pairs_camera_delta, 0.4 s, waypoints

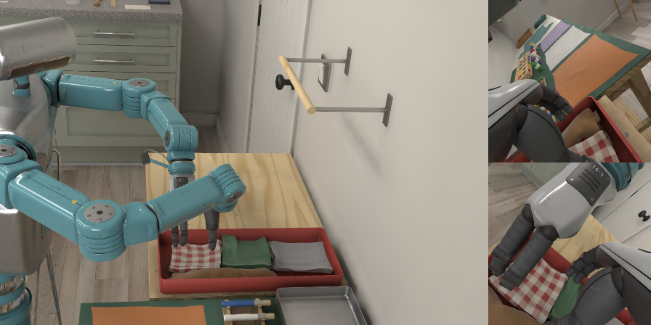R -76 170 1612, -8 89 46, -7 -46 88, 69, tips 15 4 124, 21 89 126, 4 89 125. L -161 165 1624, -7 88 46, -18 -47 87, 69, tips 15 -5 124, 21 -89 125, 4 -89 125. Base. Camera 1019, 8 -88 -46

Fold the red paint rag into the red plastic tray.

R: position x=-5 y=-24 z=-30 rotation rx=-0.7 ry=+9.8 rz=+4.8 grip=+1 thumb thumb_x=+0 thumb_y=+0 thumb_z=+0 index index_x=+0 index_y=+0 index_z=+0 middle middle_x=+0 middle_y=+0 middle_z=+0 | L: position x=-7 y=-45 z=+16 rotation rx=+0.7 ry=-5.9 rz=-2.8 grip=+1 thumb thumb_x=+0 thumb_y=+0 thumb_z=+0 index index_x=+0 index_y=+0 index_z=+0 middle middle_x=+0 middle_y=+0 middle_z=+0 | base forward=+0 left=+0 turn_left=+0.0
